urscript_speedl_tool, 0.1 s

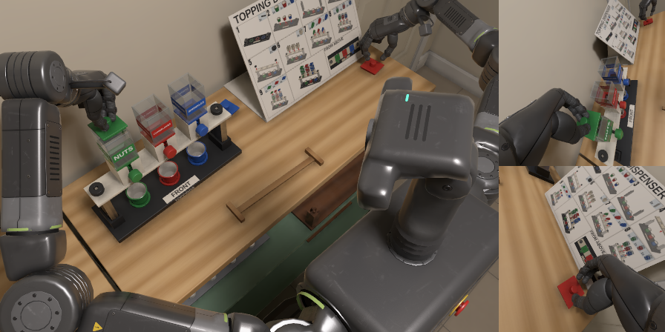R 369 855 981, 0 100 0, -98 0 19, 28, tips 15 25 124, 23 68 125, 6 68 125, -10 40 66, -21 39 60. L -271 597 514, 1 100 -4, -5 -4 -100, 9, tips 15 -34 124, 23 -57 126, 6 -58 125, -10 -43 56, -22 -42 51. Base. Camera 905, -1 83 56, 100 1 0

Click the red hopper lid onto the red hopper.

speedl(in_tool([-0.003, -0.002, 0.061, 0.00, 0.00, 0.00]), a=5) # right
rq_move(196) # right
set_thumb([-0.001, 0.025, 0.000]) # right
set_index([0.000, -0.026, 0.000]) # right
set_middle([0.000, -0.026, 0.000]) # right
set_ring([0.000, 0.000, 0.000]) # right
set_little([0.000, 0.000, 0.000]) # right
speedl(in_tool([-0.002, 0.003, 0.007, -0.25, 0.07, 0.05]), a=5) # left
rq_move(255) # left
set_thumb([0.000, 0.000, 0.000]) # left
set_index([0.000, 0.000, 0.000]) # left
set_middle([0.000, 0.000, 0.000]) # left
set_ring([0.000, 0.000, 0.000]) # left
set_little([0.000, 0.000, 0.000]) # left
set_base([0.000, 0.000, 0.00])
